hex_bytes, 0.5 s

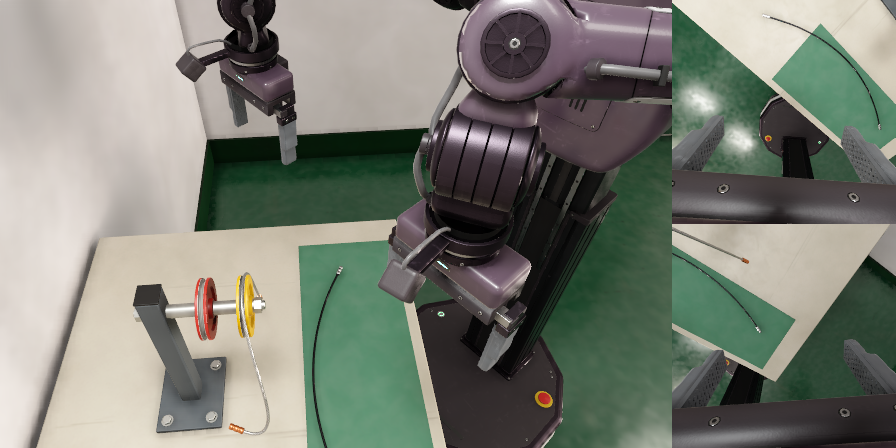R -108 475 618, 0 100 0, -66 0 75, 110. L 106 448 287, 0 100 0, -66 0 75, 110. Camera 804, 0 73 68, 100 0 0

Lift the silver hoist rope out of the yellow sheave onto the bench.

7FC7FF8EA8008008000007FF8048E2800800800000
